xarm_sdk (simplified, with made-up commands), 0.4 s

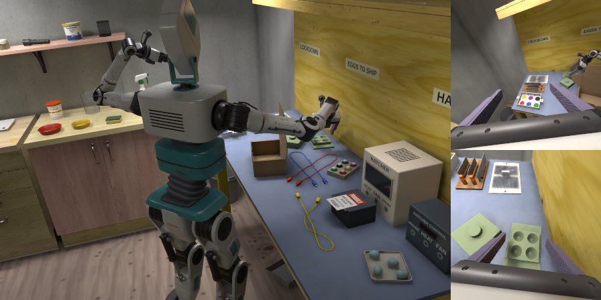R 719 -298 59, 49 36 -79, 59 -81 0, 108. L 367 293 486, 87 -27 -42, -34 -93 -12, 128. Base. Camera -1016 -957 859, 73 54 -43, 55 -83 -9
right.set_servo_cartesian([718.8, -298.5, 58.6, -179.8, -37.7, 36.1])
right.set_gripper_position(717)
left.set_servo_cartesian([367.4, 292.7, 485.7, -164.4, -63.9, -34.3])
left.set_gripper_position(850)
base.move(0.0, 0.0, 0.0)

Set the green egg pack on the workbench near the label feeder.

right.set_servo_cartesian([718.7, -298.3, 27.6, -179.8, -38.2, 36.1])
right.set_gripper_position(551)
left.set_servo_cartesian([367.5, 292.7, 485.7, -164.4, -63.9, -34.3])
base.move(0.0, 0.1, 0.0)
